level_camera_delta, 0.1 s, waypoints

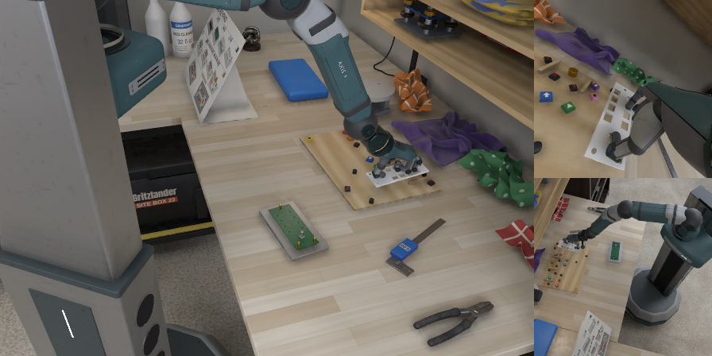R 342 711 983, 7 98 16, 99 -10 13, 34, tips 16 14 109, 16 80 109, 6 45 64. Base. Camera 761, 1 59 81, 100 -2 0

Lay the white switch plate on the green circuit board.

R426496518498491503484t500517496i503483495m500500500 B500500500
